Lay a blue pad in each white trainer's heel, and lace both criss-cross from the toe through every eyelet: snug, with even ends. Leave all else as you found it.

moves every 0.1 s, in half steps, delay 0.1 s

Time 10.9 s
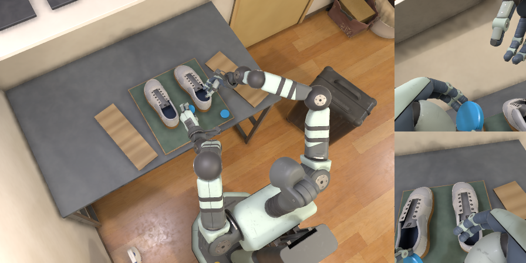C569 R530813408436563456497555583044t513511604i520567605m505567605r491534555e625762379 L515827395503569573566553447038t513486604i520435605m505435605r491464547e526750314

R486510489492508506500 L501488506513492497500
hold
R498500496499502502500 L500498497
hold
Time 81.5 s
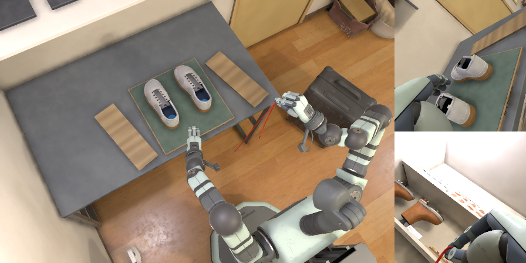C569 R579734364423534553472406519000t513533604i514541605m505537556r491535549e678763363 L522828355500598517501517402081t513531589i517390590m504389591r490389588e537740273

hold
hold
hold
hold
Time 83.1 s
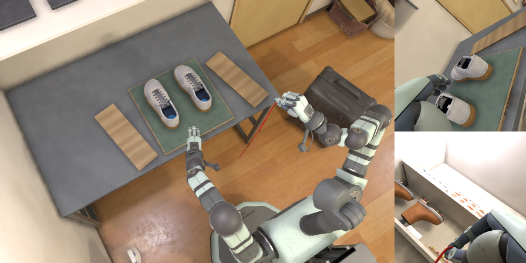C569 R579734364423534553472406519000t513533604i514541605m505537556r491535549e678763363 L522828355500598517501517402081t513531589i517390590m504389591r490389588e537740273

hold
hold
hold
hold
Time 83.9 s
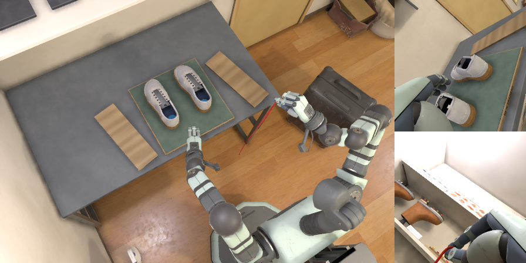C569 R579734364423534553472406519000t513533604i514541605m505537556r491535549e678763363 L522828355500598517501517402081t513531589i517390590m504389591r490389588e537740273

hold
hold
hold
hold
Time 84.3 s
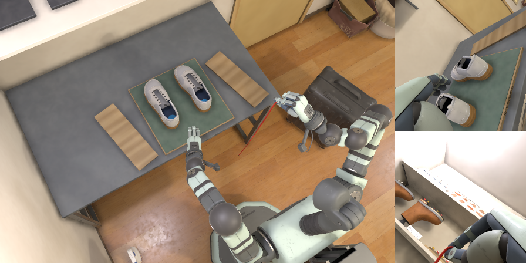C569 R579734364423534553472406519000t513533604i514541605m505537556r491535549e678763363 L522828355500598517501517402081t513531589i517390590m504389591r490389588e537740273

hold
hold
hold
hold
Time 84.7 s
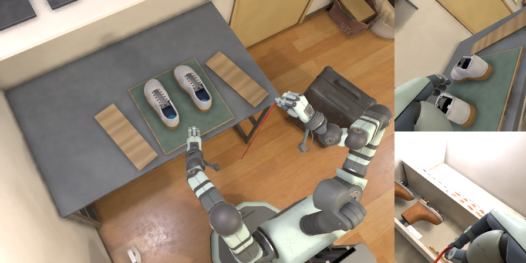C569 R579734364423534553472406519000t513533604i514541605m505537556r491535549e678763363 L522828355500598517501517402081t513531589i517390590m504389591r490389588e537740273

hold
hold
hold
hold
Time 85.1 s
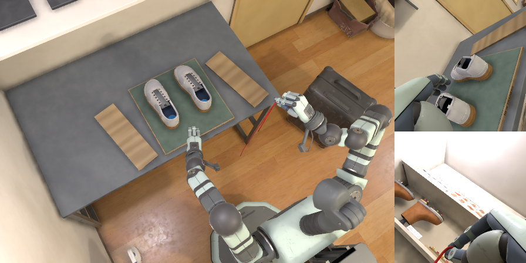C569 R579734364423534553472406519000t513533604i514541605m505537556r491535549e678763363 L522828355500598517501517402081t513531589i517390590m504389591r490389588e537740273

hold
hold
hold
hold
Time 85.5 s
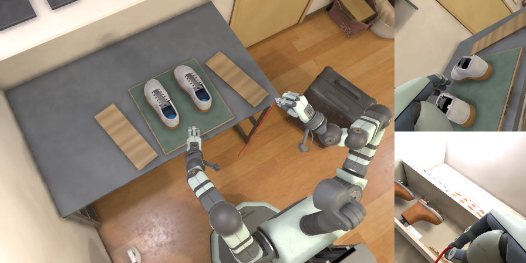C569 R579734364423534553472406519000t513533604i514541605m505537556r491535549e678763363 L522828355500598517501517402081t513531589i517390590m504389591r490389588e537740273

hold
hold
hold
hold
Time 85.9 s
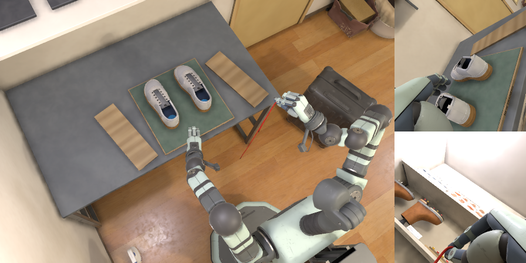C569 R579734364423534553472406519000t513533604i514541605m505537556r491535549e678763363 L522828355500598517501517402081t513531589i517390590m504389591r490389588e537740273

hold
hold
hold
hold
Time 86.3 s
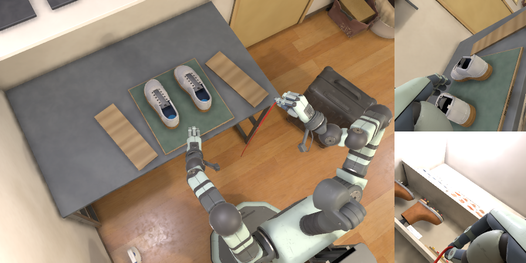C569 R579734364423534553472406519000t513533604i514541605m505537556r491535549e678763363 L522828355500598517501517402081t513531589i517390590m504389591r490389588e537740273

hold
hold
hold
hold
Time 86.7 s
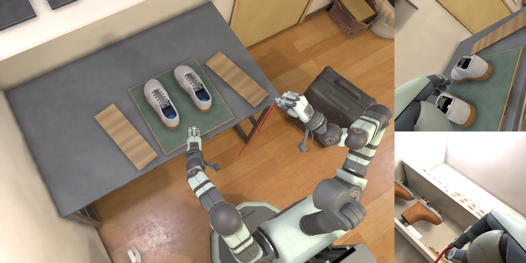C569 R579734364423534553472406519000t513533604i514541605m505537556r491535549e678763363 L522828355500598517501517402081t513531589i517390590m504389591r490389588e537740273

hold
hold
hold
hold
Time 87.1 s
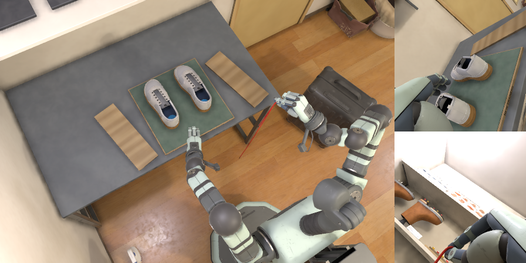C569 R579734364423534553472406519000t513533604i514541605m505537556r491535549e678763363 L522828355500598517501517402081t513531589i517390590m504389591r490389588e537740273

hold
hold
hold
hold
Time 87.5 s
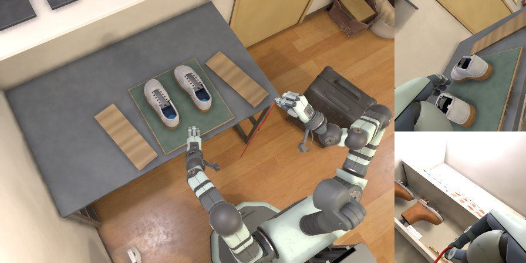C569 R579734364423534553472406519000t513533604i514541605m505537556r491535549e678763363 L522828355500598517501517402081t513531589i517390590m504389591r490389588e537740273

hold
hold
hold
hold
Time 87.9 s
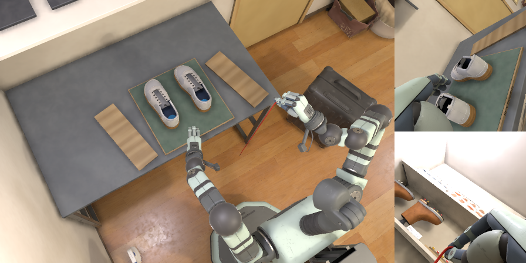C569 R579734364423534553472406519000t513533604i514541605m505537556r491535549e678763363 L522828355500598517501517402081t513531589i517390590m504389591r490389588e537740273

hold
hold
hold
hold
